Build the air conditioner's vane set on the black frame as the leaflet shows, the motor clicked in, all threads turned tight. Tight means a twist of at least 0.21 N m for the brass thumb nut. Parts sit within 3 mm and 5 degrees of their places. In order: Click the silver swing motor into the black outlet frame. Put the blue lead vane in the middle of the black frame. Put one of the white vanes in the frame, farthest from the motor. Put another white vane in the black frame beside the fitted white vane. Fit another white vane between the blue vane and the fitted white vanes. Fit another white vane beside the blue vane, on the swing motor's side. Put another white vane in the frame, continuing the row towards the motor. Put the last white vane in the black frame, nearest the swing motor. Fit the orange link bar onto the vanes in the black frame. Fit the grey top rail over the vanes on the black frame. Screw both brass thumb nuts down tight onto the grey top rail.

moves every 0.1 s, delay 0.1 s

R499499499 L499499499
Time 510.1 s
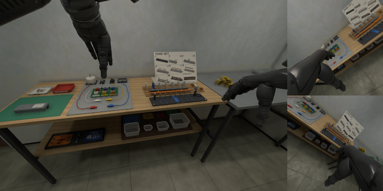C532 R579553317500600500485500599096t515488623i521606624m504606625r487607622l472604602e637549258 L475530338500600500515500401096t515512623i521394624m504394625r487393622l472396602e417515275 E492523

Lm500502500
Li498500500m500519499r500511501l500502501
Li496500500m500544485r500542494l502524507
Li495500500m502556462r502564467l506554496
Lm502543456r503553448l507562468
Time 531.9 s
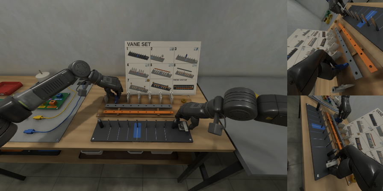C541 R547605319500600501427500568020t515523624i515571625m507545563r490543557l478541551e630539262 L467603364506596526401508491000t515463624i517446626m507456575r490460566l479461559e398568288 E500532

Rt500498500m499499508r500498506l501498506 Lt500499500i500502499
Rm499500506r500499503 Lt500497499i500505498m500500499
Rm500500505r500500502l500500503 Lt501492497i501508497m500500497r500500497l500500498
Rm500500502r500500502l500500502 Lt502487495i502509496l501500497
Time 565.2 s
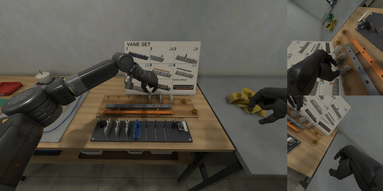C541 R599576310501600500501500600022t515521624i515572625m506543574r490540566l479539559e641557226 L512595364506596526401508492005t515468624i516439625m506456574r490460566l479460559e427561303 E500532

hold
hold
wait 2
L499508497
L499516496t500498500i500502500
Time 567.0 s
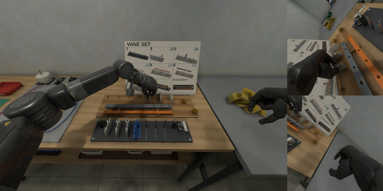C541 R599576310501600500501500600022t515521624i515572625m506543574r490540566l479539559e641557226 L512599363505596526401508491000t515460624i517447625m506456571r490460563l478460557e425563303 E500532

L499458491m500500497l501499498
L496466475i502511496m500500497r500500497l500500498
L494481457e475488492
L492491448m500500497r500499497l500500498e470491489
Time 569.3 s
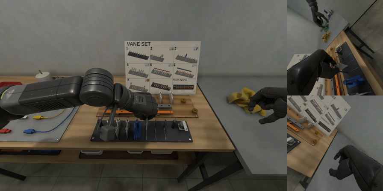C541 R599575310501600500501500600022t515521624i515572625m506543574r490540566l479539559e641557227 L507588315507596527401510490000t515460624i517447625m506455563r490458556l478458551e402555293 E500532

L499505499
L499504499
L499502499
hold
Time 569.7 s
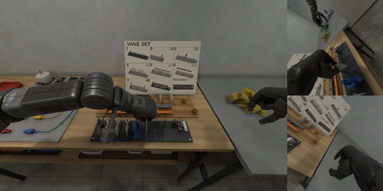C541 R599575310501600500501500600022t515521624i515572625m506543574r490540566l479539559e641557227 L507590315508596527401511490000t515460624i517447625m506455563r490458556l478458551e402556292 E500532

hold
L499506499
L499514499
L499520499
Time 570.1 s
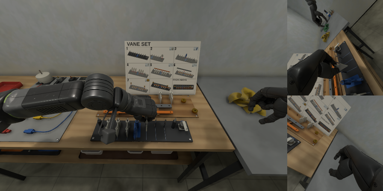C541 R599575310501600500501500600022t515521624i515572625m506543574r490540566l479539559e641557227 L507591315508596527401511490000t515460624i517447625m506455563r490458556l478458551e402557292 E500532

L499522499499500500500
L499519499
L499513499t502492497i501508497r500499500
L499506499t500497499i500503499r500499500
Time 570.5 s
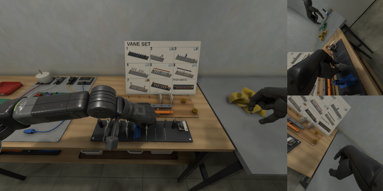C541 R599575310501600500501500600022t515521624i515572625m506543574r490540566l479539559e642557227 L507601315508596526401510490000t515460624i517447625m506455563r490458556l478458551e402563292 E500532

L499502499t500501500i500499500r500501500
Lt500501500i500499500r500501500
Lt500502500i500498500
Lt500502500i500498500
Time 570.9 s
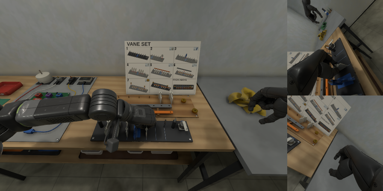C541 R599575310501600500501500600022t515521624i515572625m506543574r490540566l479539559e641557227 L507602315508596526401510490000t515461624i517445626m507455563r490458556l478458551e402564292 E500532

Lt500505500i499495500m500500502r500500501l500501501
L500498499i499495500m500500504r500502503
L500491499m500501504r500501506l501502505
L499482500t500502500m500501507l501501503e500486501
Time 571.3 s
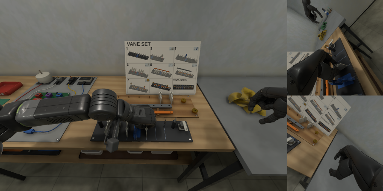C541 R599575310501600500501500600022t515521624i515572625m506543574r490540566l479539559e642557227 L507602315508596526401510490002t515465624i516441625m507455565r490459557l478459552e402564292 E500532

L500472503m500500504r500500503l501501506
L503468509m500499504r500500502
L510477522500500501500m500500502r500500502l500501504
L516491536m500500502l500500502
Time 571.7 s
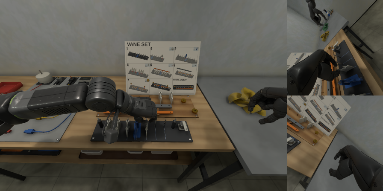C541 R599576310501600500501500600022t515521624i515572625m506543574r490540566l479539559e642557227 L508591318507596526401510490005t515467624i516439625m507455571r490459563l479461558e405556295 E500532

L518498543500501501500m500500502r500500502
L518500545r500500502
L518500544m500500502
L518500543501500500500e532499512
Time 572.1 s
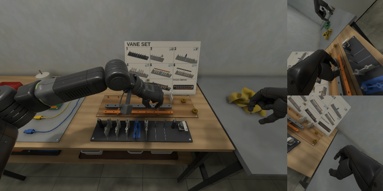C541 R599576310501600500501500600022t515521624i515572625m506543574r490540566l479539559e641557226 L516590337506597525401508491005t515467624i516439625m507456573r490459565l478461559e418557301 E500532

L518499544m500501501
L518499543
L517502539501501501500
L513504533
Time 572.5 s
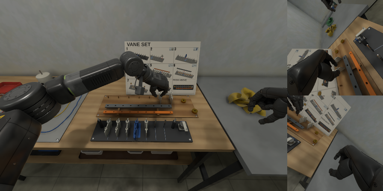C541 R599576310501600500501500600022t515521624i515572625m506543574r490540566l479539559e641557227 L523591354506597525401508491004t515467624i516439625m507456574r490459566l478461559e429557304 E500532

L508508521
L503510509
L500507502
hold
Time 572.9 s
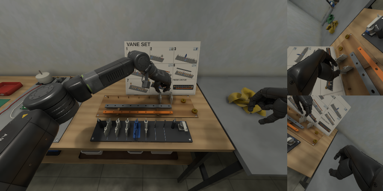C541 R599576310501600500501500600022t515521624i515572625m506543574r490540566l479539559e641557226 L527594364505597526401507492004t515467624i516439625m507457574r490459566l478461559e439559306 E500532

hold
hold
hold
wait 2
L498508498500499499500
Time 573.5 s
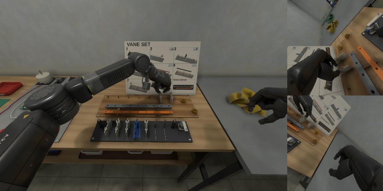C541 R599576310501600500501500600022t515521624i515572625m506543574r490540566l479539559e641557226 L528595364505596526401507492004t515467624i516439625m507457574r490459566l478461559e439560306 E500532

L498516497501498499500t500498500i500503500
L498519497t500496500i500505500e495507499
L498515498i500505500
L499508499t500496500i500505500
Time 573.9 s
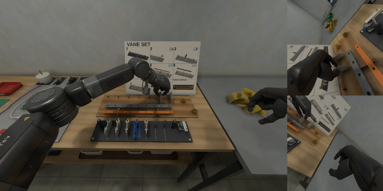C541 R599576310501600500501500600022t515521624i515572625m506543574r490540566l479539559e641557226 L527602363505596527401508490000t515465624i516443626m507457574r490459566l478461559e437563305 E500532

L499503499t500496500i501505500
L499500499i501505499
Li501504499
Lt500497499i500505498m500500499
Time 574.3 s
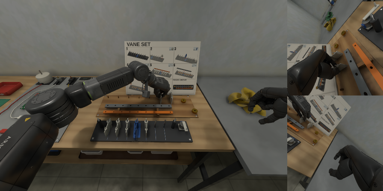C541 R599576310501600500501500600022t515521624i515572625m506543574r490540566l479539559e641557226 L527603363505596527401508490000t515462624i517447626m507457574r490459566l478461559e437564305 E500532

Lt501492497i501508497m500500497r500500498l501500498
L499497499t501489496i502512496r500500497
L499488499i502511496m500500497l501500497
L499476499m500500497r500500497
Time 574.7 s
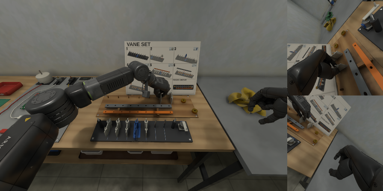C541 R599576310501600500501500600022t515521624i515572625m506543574r490540566l479539559e641557226 L527603363505596527401508490000t515461624i517448626m507457572r490459563l479461558e437563305 E500532

L499464496500500500500m500500497r500500497l500500498
L498458490m500500497l500500498
L494466474m500500497r500500497l500500498
L489481457e471486495
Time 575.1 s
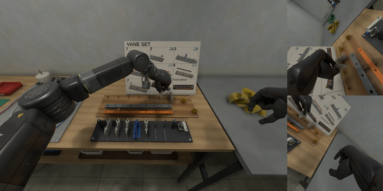C541 R599576310501600500501500600022t515521624i515572625m506543574r490540566l479539559e641557226 L527590362505596527401508490000t515461624i517448625m507456569r490460561l479460555e437557305 E500532

L486492447m500500497r500499497l500499498e465490492
L487497446e468493491
L488499446t502489496m500500497l500499498
L488500446m500499498r499499498l500499498
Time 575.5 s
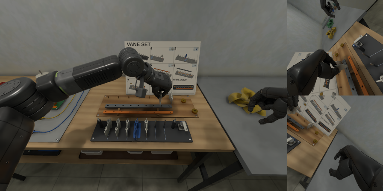C541 R599576310501600500501500600022t515521624i515572625m506543574r490540566l479539559e641557227 L522585339505596528401508490000t515461624i517448625m507456565r491459558l479460553e421552302 E500532

L489500449
L490500455
L492502468500499500500
L495504480
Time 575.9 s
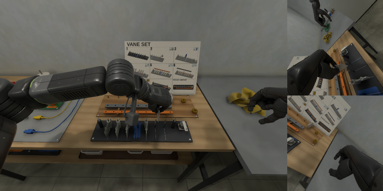C541 R599576310501600500501500600022t515521624i515572625m506543574r490540566l479539559e641557227 L518585318505596528401508490000t515461624i517448625m507455563r490458556l478459551e413551299 E500532

L497504490
L498501497499501500500
L499499499
hold
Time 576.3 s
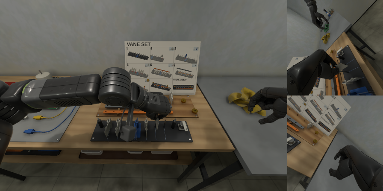C541 R599576310501600500501500600022t515521624i515572625m506543574r490540566l479539559e641557227 L517587315505596527401508490000t515461624i517448625m507455563r490458556l478459551e412552298 E500532

hold
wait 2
L499500499
L499501499500502498500e498500499
L499503499
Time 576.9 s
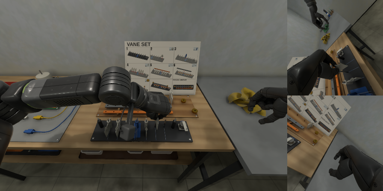C541 R599576310501600500501500600022t515521624i515572625m506543574r490540566l479539559e641557227 L517587315506596527401509491000t515461624i517448625m507455563r490458556l478459551e412552298 E500532

L499504499500501499500
L500504499
L499505499
L499504499
